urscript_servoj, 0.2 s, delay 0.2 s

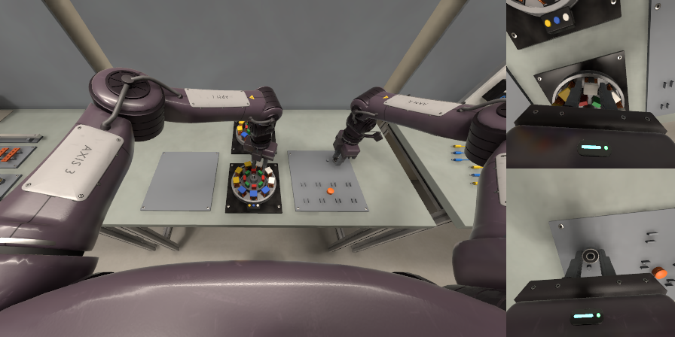R joints 96 39 -126 64 -63 17 28, 579 -364 20, -1 -1 -100, -100 1 1, 30. L joints 96 -1 -116 67 -68 15 -40, 531 -27 53, 1 0 -100, -35 -94 0, 32. Torso joints 779. Base. Head 0 55. Camera 130 -3 610, 56 0 -83, 0 -100 0
servoj([1.6715, 0.6875, -2.1959, 1.1127, -1.0941, 0.3018, 0.4899]) # right
rq_move(185) # right
servoj([1.6755, -0.0229, -2.0186, 1.1681, -1.1866, 0.2582, -0.7062]) # left
rq_move(180) # left
set_torso([0.779])
set_base([0.000, 0.000, 0.0000])
set_head([-0.0001, 0.9672])

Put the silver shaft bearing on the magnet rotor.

servoj([1.7932, 0.7245, -2.1461, 1.2587, -1.2173, 0.2793, 0.5509]) # right
rq_move(255) # right
servoj([1.8014, 0.0480, -1.9682, 1.2849, -1.2576, 0.3179, -0.6792]) # left
set_base([0.000, 0.000, 0.0003])
set_head([0.0013, 0.9672])
